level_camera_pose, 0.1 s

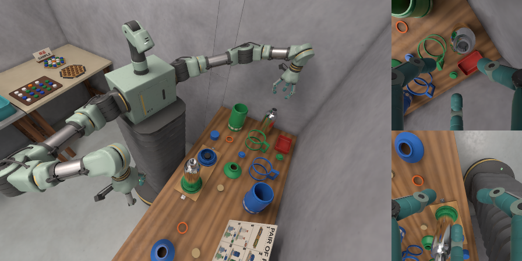R -212 683 251, 0 100 0, -31 0 95, 61, tips 0 -39 146, 33 19 146, -34 20 146. L 534 648 828, -2 100 0, 62 1 79, 62, tips 0 39 147, 33 -20 147, -34 -19 147. Base. Camera 1025, 3 78 63, 100 -4 0
R447671313500600500469500595061t500500500i500500500m500500500 L633662457498600500562501579062t500500500i500500500m500500500 B500500500

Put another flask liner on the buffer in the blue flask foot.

R446671312500600500470500595062 L637677458500600501561499579062
